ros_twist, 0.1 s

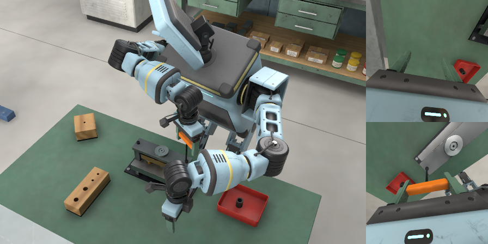R 383 122 241, 0 -2 -100, -33 -95 1, 83. L 615 256 184, 0 0 -100, -99 -17 0, 78. Base. Camera 1127 655 1212, -58 -43 -69, -60 80 0

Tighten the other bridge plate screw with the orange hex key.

right_twist: {linear: {x: 0.001, y: -0.007, z: 0.000}, angular: {x: 0.08, y: 0.07, z: 2.02}}
right_gripper: {position: 0.073}
left_twist: {linear: {x: 0.000, y: 0.000, z: 0.000}, angular: {x: 0.00, y: 0.00, z: 0.00}}
left_gripper: {position: 0.078}
cmd_vel: {linear: {x: 0.000, y: 0.000}, angular: {z: 0.00}}
